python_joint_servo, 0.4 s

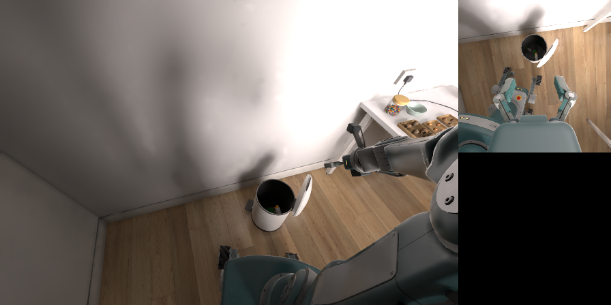R joints 32 4 132 45 32 96, 405 -146 967, 47 14 -87, 29 -96 0, 62. Base. Head 6 52. Camera 16 164 1476, 62 6 -78, 10 -100 0
arm.servo_j([0.551, 0.062, 2.298, 0.777, 0.561, 1.669])
arm.gripper.move(0.062)
base.move(0.000, 0.000, 0.000)
head.move(0.098, 0.901)

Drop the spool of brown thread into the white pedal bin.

arm.servo_j([0.557, 0.066, 2.294, 0.779, 0.566, 1.663])
base.move(-0.014, -0.039, -0.049)
